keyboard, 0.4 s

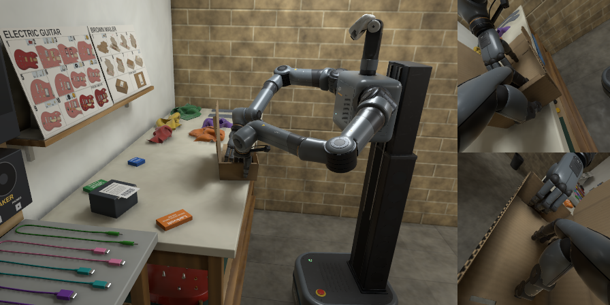R 39 608 1432, -12 99 0, -18 -2 -98, 95, tips 17 -9 122, 28 99 126, 6 107 125, -18 107 121. L 74 594 1268, -1 100 0, 4 0 -100, 4, tips 22 -44 121, 25 -64 126, 6 -65 124, -14 -67 121. Base. Camera 1465, 1 37 93, 100 -2 0

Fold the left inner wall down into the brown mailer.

R> x15 thumb 0 -1 -1 L> a1 f5 thumb -7 32 21 index 1 -17 5 middle 0 -8 3 ring 0 -3 0
